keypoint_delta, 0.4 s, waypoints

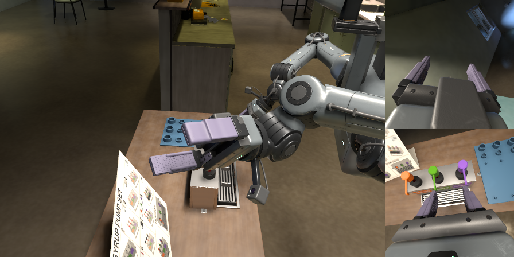R 215 696 1158, -66 75 4, 6 -1 100, 60. L -17 258 356, -81 -22 -54, -47 80 39, 94. Base. Camera 1748, 2 53 85, 100 -3 0

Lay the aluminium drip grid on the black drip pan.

R482481502490491499490491499 L500500500 B500500500
